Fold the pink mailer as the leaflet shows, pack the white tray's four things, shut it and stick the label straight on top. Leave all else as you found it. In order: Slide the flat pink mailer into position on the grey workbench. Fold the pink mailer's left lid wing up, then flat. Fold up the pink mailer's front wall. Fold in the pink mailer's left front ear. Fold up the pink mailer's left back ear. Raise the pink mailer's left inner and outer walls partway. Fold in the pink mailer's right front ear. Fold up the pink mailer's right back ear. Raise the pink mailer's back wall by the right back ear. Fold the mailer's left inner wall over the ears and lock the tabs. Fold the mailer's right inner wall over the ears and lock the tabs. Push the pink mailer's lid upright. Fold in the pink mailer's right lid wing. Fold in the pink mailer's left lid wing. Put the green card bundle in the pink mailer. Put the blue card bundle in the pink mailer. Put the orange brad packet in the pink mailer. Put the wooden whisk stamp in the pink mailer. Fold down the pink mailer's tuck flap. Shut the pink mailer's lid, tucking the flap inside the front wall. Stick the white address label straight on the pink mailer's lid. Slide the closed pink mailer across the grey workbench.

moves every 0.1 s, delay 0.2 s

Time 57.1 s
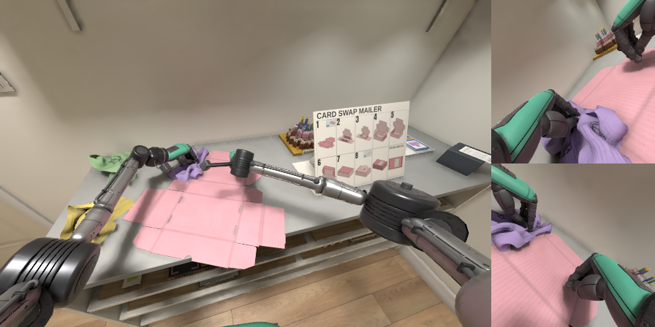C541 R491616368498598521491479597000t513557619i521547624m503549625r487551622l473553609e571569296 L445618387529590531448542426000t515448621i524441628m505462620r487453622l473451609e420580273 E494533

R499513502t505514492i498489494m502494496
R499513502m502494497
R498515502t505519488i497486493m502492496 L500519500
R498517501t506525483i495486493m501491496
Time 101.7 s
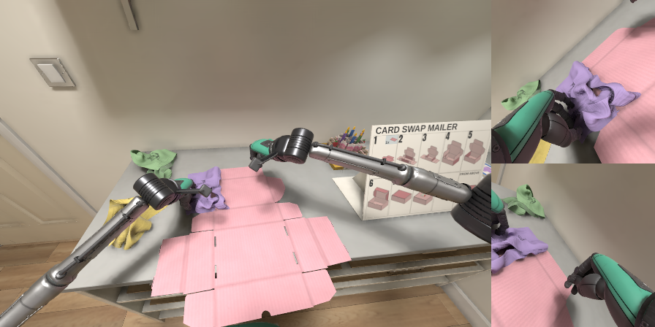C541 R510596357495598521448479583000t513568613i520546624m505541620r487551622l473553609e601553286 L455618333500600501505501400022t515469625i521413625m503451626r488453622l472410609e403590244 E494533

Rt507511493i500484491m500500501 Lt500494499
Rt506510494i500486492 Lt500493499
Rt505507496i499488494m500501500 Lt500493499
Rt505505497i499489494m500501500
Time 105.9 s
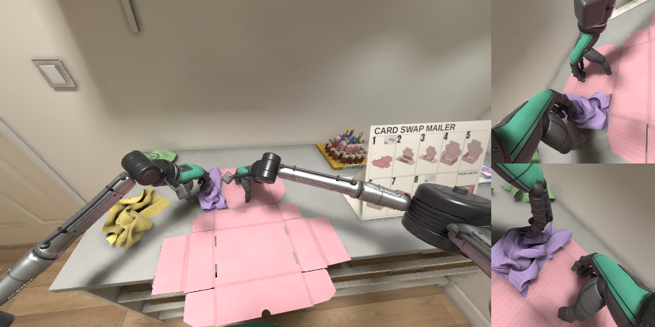C541 R498619349492600497464499593074t514500624i521590625m503588624r487591622l472593608e588564292 L463608338500600507438506422047t515484625i521424626m504421626r488422622l472419610e399583252 E494533

Rm501505503 L508502507502519501500
Rt501506501m501506503 L507502506502517500500i499498500
L504501505501510500500
Rt502507501m501507503 L501502503m501501500
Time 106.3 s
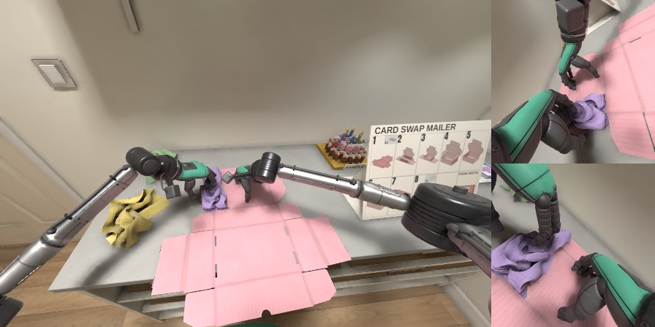C541 R498619349492600498464499593074t514500624i521590625m504588624r487591622l472593608e588564292 L467609340501600510419507442047t515484625i521424625m504422626r488422622l472419610e400581256 E494533

L500501502499501500500
Rt502508501m501508503 Li499498500m501501499
hold
Rt502508501m501509502
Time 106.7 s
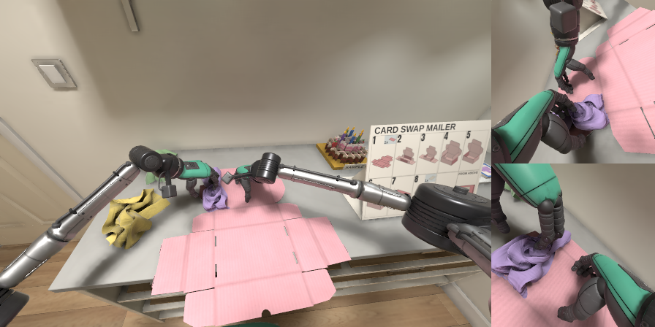C541 R498619349492600498464499593074t515501624i521590625m504588625r487591622l472593608e588564292 L467609340502599510416507447047t515484625i521423625m504422626r488422622l472419610e401581257 E494533

R501520499498500500500t502508501
Rt502509501m502509502 L499502504
Rm502510502 L499503506i498498500
R501520499 Lm500502500
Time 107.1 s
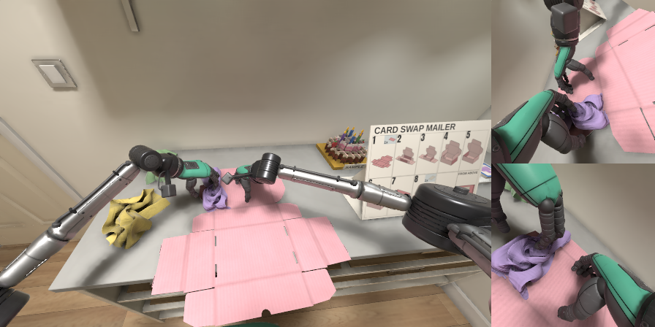C541 R498619349492600499464498593073t515501624i521590625m504589625r487591622l472593608e588564292 L467609341502599510416507447047t515484625i521423625m504422625r488422622l472419610e401581257 E494533

Rm501510501
Rt502509500m501511501 Lm501502500
Rt502510500
L499500503
L498491503i500497500
Rm501511502 L497480503
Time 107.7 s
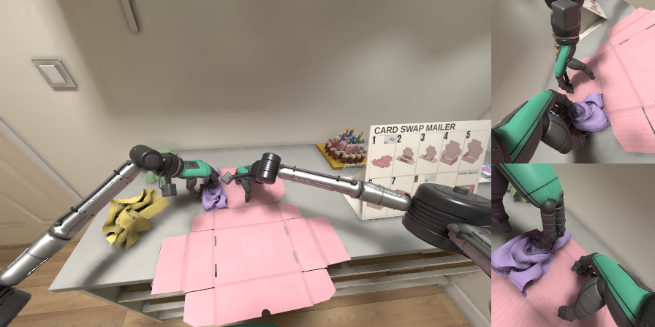C541 R498619349492600498464499593073t515502624i521590625m504590625r487591622l472593608e588564292 L467609341502599510416507447047t515484625i520423625m503422625r488422622l472419610e401581258 E494533

L494475504500502497500m502502500
L491476505500505495500
Rt503510501 L485485508501509491500
L482493511502512487500
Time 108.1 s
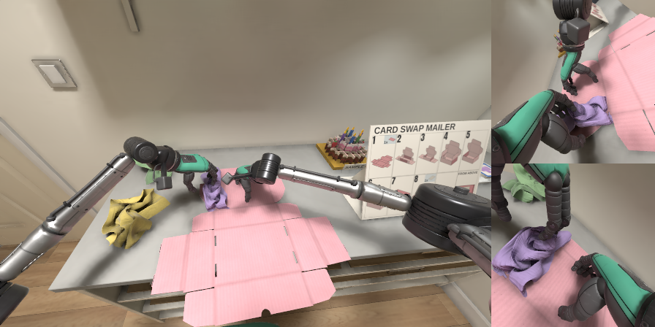C541 R498619349492600499464498593073t515502624i521590625m504590625r487591622l472593608e588564292 L466601341505599510415509449048t515484625i521421625m504422625r488422622l472419610e399579259 E494533

L480499512502514485500i499499500
Rt502508501 L481500511502514486500i499500500
L488501508501509491500
Rm500508501 L495501506i498502499
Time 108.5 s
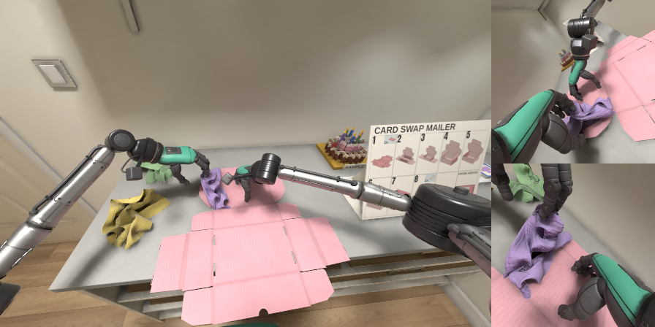C541 R498619349492600499464498593072t515504624i521590625m504592626r487591622l472593608e588564292 L459597344524596511410526465048t515484625i522420626m504423625r488422622l472419610e399579258 E494533

L499501504
Rt501507501 Li498502499m500499500
Rm501507501 Li498502500
Li498503500m500498500
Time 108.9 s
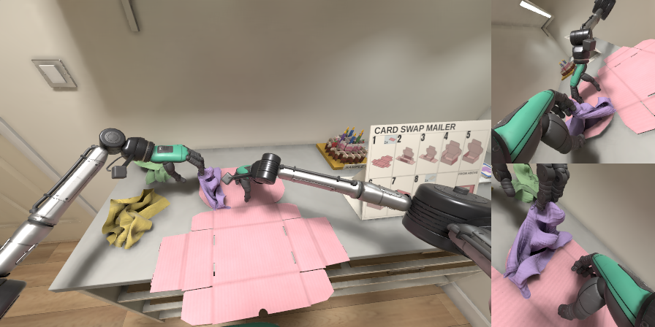C541 R498619349492600498464499593072t515504625i521590625m504592626r487591622l472593608e588564292 L458597345529595510410531470047t515484625i522421625m504424625r488422622l472419610e400579259 E494533

Rt501506501
Rm501506501 Lm501497500
Rt501506500 Li498503500
Rt500505500i500498500m500501500 Lm501497500
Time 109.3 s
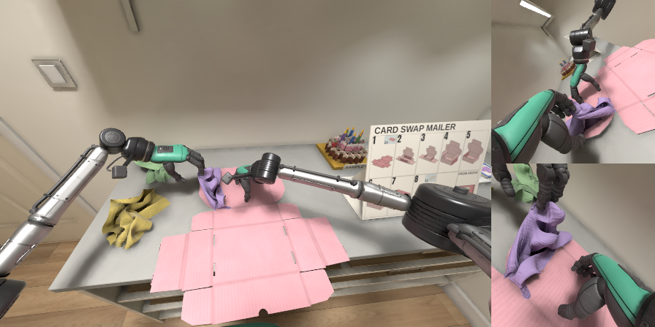C541 R498619349492600498464499593072t515504625i521590625m504592626r487591622l472593608e588564292 L458597345529595510410531469047t515484625i521421625m504424625r488422622l472419610e400579259 E494533

Rt500511500i500494500m500498500
Rt501517500i500491500m500495500 Li499504500
Rt501513500i500496500 Lm501497501
Rt500510500i500501500m501496501
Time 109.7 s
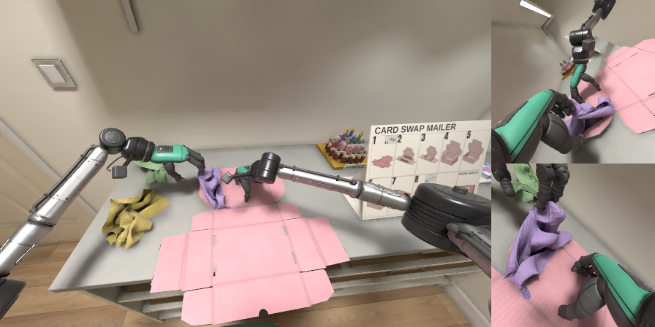C541 R497619349492600497464500593070t515503625i521585625m504592624r487591622l472593608e588564292 L458597345529595510410531469047t515484625i521421626m504423625r488422622l472419610e400579259 E494533

Rt500507500i500504500m500497501 Li499504499m501497501
Rt500505500i500504500
Rt500505500i500503500m500498501 Li499504499
Rt500504501i500502500
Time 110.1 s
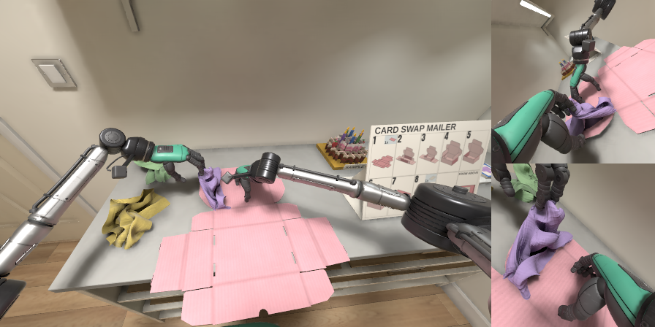C541 R497619349492600498464499593071t515502624i521587625m503591624r487591622l472593608e588564291 L458597345529595510410531469047t515484625i521423625m504422626r488422622l472419610e400579259 E494533

Rt500504501i500502500m501499501
Rt500503501
Li499502500
Lm501498500
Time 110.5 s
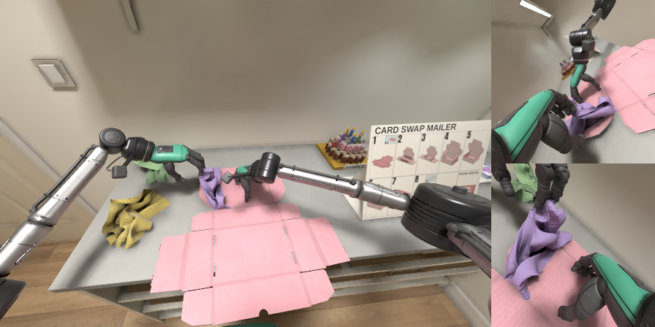C541 R497619349492600497464500593073t515502624i521589625m504591624r487591622l472593608e588564291 L458597345529595510410531469047t515484625i521423625m504422626r488422622l472419610e400579258 E494533

Rt500503500
Ri500501500
Rt500502500 Li499502500
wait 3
Lt500505500i500506500m500493500r500505500l500506500
Li501508501m500483501r498510501l499516500
Li501517497m500482501r499517496l500516500
Li501517496m500482500r500517495l501515498
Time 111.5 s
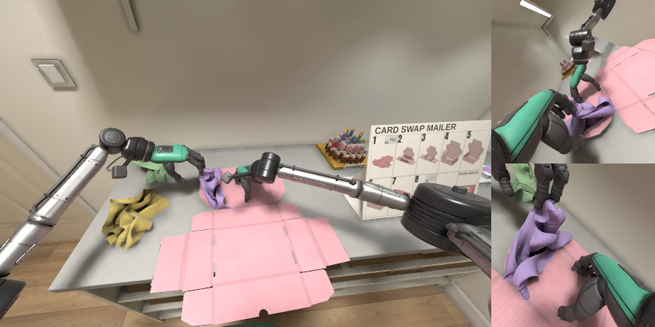C541 R497619349492600497464500593074t515502624i521590626m504591624r487591622l472593608e588564291 L458597345529595510410531469052t515488625i521427626m504414626r487427622l472427610e400579258 E494533

Li500517495m500484499r502516494l504514497
Li498516493m500488498r502515492l505514496
Li498515492r502514492l505513494
Li498515491r502513491l505512493
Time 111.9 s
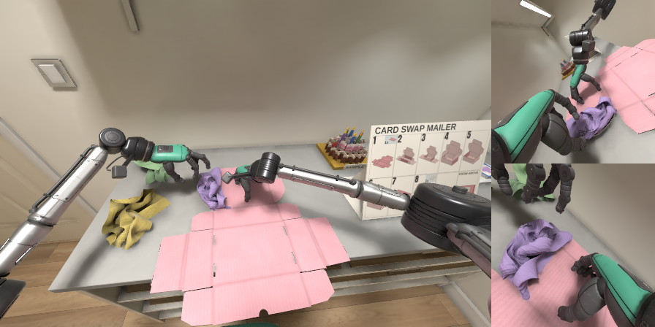C541 R497619349492600497464500593074t515502624i521590626m504591624r487591622l472593608e588564291 L458597345529595511410531469053t515489625i521450620m504392626r488449615l475447607e400579259 E494533

Li499511492r502512490l505512492
Li499507493r502511489l504511492
Li500503495r501510488l504510491
Li500502495r501509488l504506493
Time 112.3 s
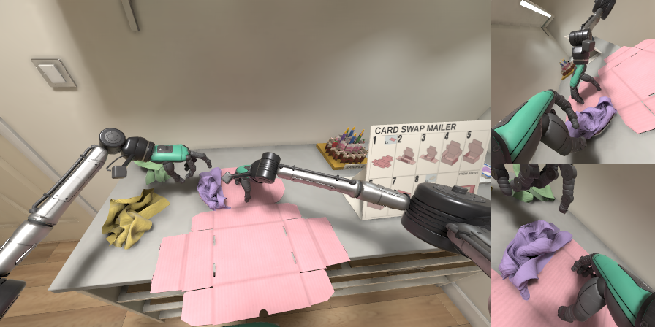C541 R497619349492600497464500593074t515502624i521590626m504591624r487591622l472593608e588564291 L458597345529595510410531469047t515489625i520466609m504390625r491465602l480463597e400579258 E494533

Li500502495r501506490l503503494
Li500502495r500503492l503501495
Li499502495r500501493l503501496
L501502502i499501495r500500494l503500495
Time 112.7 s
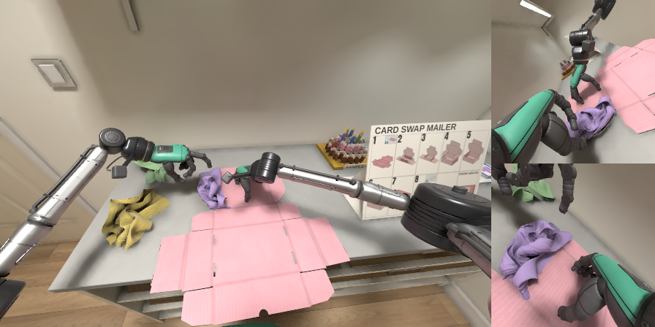C541 R497619349492600497464500593074t515502624i521590626m504591624r487591622l472593608e588564291 L458597345529595510410531469045t515489625i519468602m504390625r492474589l481470588e400579258 E494533

Li500501495r500500494l503500495
Li500501495r500499495l502500496
Li500500495r499499495l502500495
Li500500495r499498495l502500495
Lt500508500i500500495m500514501r500500493l503501494
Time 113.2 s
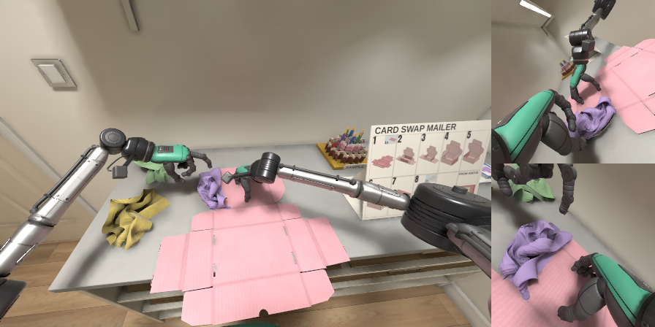C541 R497619349492600497464500593074t515502624i521590626m504591624r487591622l472593608e588564291 L458597345529595510410531469045t515490625i519470594m504390625r492473580l482471582e400579258 E494533

Li500500494m500518502r500500493l503501493
Li500500494m499518501r500499493l502501493
Li500500495m499518499r499498495l502500494
Li500499495m500518498r499497496l501499495
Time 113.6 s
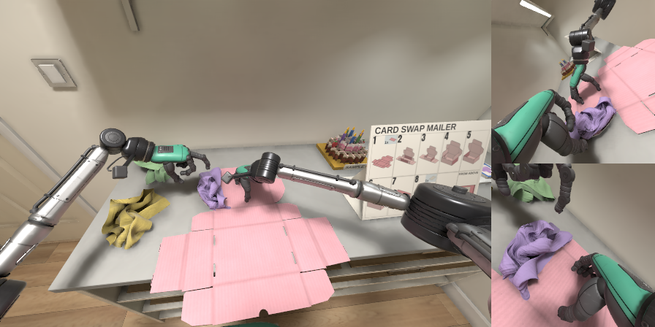C541 R497619349492600497464500593074t515502624i521590626m504591624r487591622l472593608e588564291 L458597345529595510410531469044t515496625i519470587m504405626r492473571l482472574e400579258 E494533

Li500499495m501517497r499497496l501499495
Li500499495m501517495r499497496l501498496
Li500498495m501516494r499497497l501498496
Li500498496m501515493r499496497l501498496
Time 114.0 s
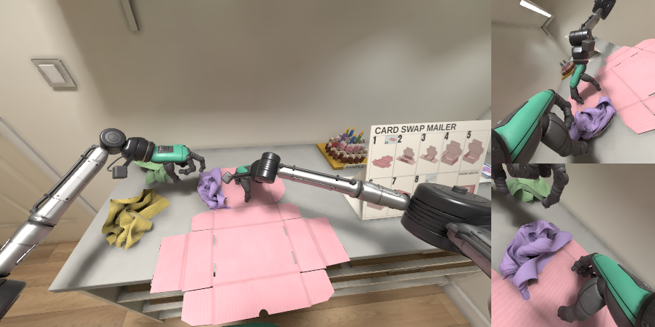C541 R497619349492600497464500593074t515502624i521590626m504591624r487591622l472593608e588564291 L458597345529595510410531469034t515497625i519469580m504427624r491469565l482471567e400579258 E494533

Li501498496m501514492r499496497l501498496
Li501498496m500514491r499496497l501498496
Li501498496m500513490l500498496
Li500497496m500512489l500498496
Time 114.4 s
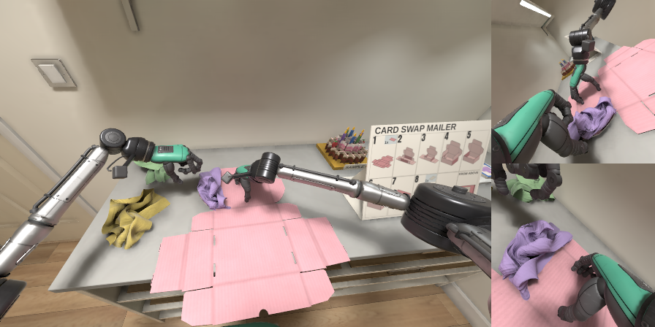C541 R497619349492600497464500593074t515502624i521590626m504591624r487591622l472593608e588564291 L458597345529595510410531469025t515497625i519467574m505448614r490464560l481469562e400579258 E494533

L503506501500501497500i500497496m500510489l500497497
L509515500502504492500i500497496m500509488l500497497
L512521500503506490500i500497497m500508488l500497497
L511522501502505492500i501497497m501507488l500497497
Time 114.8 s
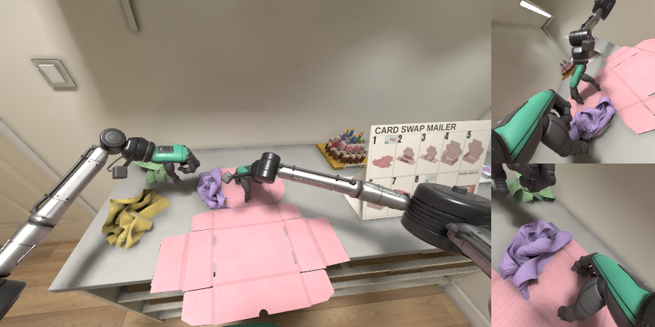C541 R497619349492600497464500593074t515502624i521590626m504591624r487591622l472593608e588564291 L459598345532594511411534471020t515498625i520463568m505463600r490462559l480466558e401581258 E494533

L508519502501502495500i501497497m500505488l500498498
L505518502m500502491
L503518502i500499499m500500493
L503518502m500499495
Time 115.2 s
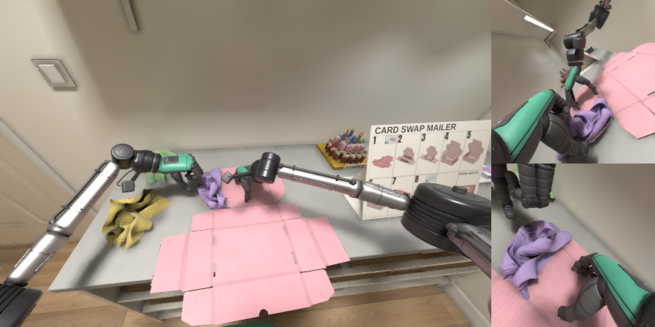C541 R497619349492600497464500593074t515502624i521590626m504591624r487591622l472593608e588564291 L463606344542590512413544477017t515497625i521459564m505471584r490462559l479462555e405585256 E494533

L503517503m500498495
L503518503m500498495
L503514502m500497496
Lm500497496
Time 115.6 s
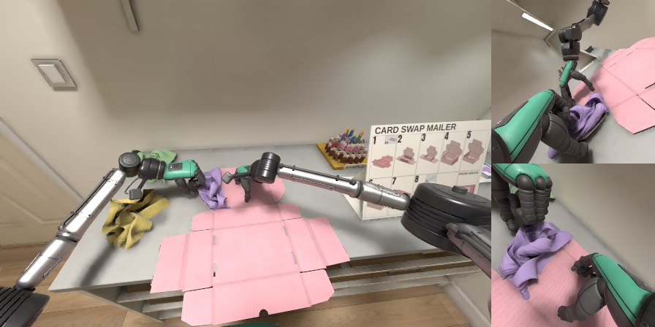C541 R497619349492600497464500593074t515502624i521590626m504591624r487591622l472593608e588564291 L464612345542590512413544477018t515497625i521458564m505470576r490462559l479462554e407587256 E494533

L500504502t500504499m500497496
L500504502t505505500m500497496
Lt506505500m500497496
L502503502t507505500m500497496
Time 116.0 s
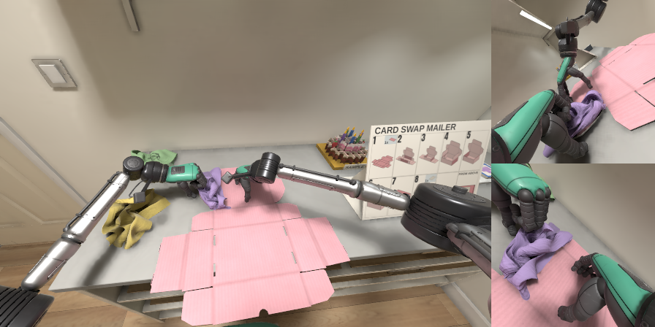C541 R497619349492600497464500593073t515502624i521590626m504591624r487591622l472593608e588564292 L465614345542590512413543477020t515497624i521458564m505466570r490462559l479462554e407587256 E494533

L505503504t509505499m500497496
L508502506t510504499m500497497
L509502506
L508500505t507501499
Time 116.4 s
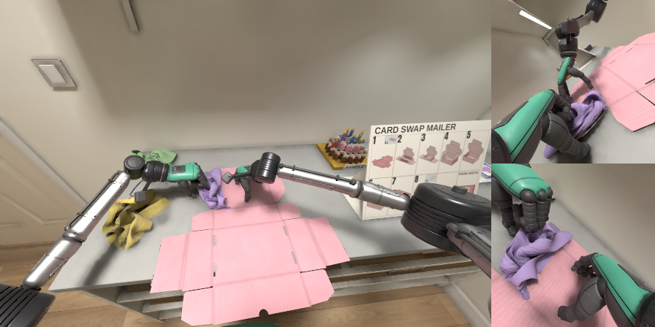C541 R497619349492600497464500593074t515502624i521590626m504591624r487591622l472593608e588564292 L466614346542590512413543477026t520501624i521458564m505462565r490462559l479462554e408587258 E494533

L505498504t504500500m500499500
L504495503t496499500
L503492502t487499500
L505491503t484498500
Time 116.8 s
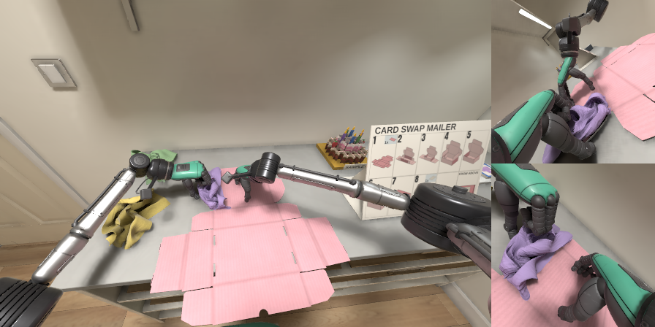C541 R497619349492600497464500593074t515502624i521590626m504591624r487591622l472593608e588564291 L469613347542590512413543476029t528503624i521458564m505460564r490462559l479462554e409587259 E494533

L506491503t485498500
L508492503t493499500
L509492504t504499501
L511492504t509499501
